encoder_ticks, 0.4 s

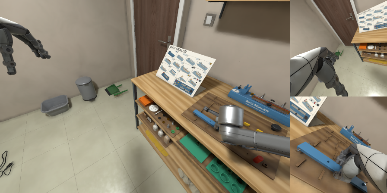R joints 39 73 -64 132 27 -94 119, 544 -377 32, 8 -2 -100, 68 -73 6, 24, tips 15 30 134, 25 70 135, 7 70 135, -11 44 67. L joints 48 112 -12 130 102 -76 48, 473 399 414, 0 0 -100, -100 0 0, 104, tips 9 10 133, 25 -112 135, 6 -113 135, -11 -113 131. Torso joints 659. Base. Camera 139 5 567, 76 5 -65, 6 -100 0
2489,2884,1323,3553,2357,973,3397,24,15,30,134,25,70,135,7,70,135,-11,44,67,2589,3320,1908,3530,3213,1181,2595,104,9,10,133,25,-112,135,6,-113,135,-11,-113,131,659,0,0,2048

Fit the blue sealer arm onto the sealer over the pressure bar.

2509,2903,1349,3577,2397,953,3386,10,18,58,124,24,57,131,6,55,129,-11,45,62,2589,3322,1907,3530,3214,1183,2595,104,9,10,133,25,-112,135,6,-113,135,-11,-113,131,659,0,0,2048
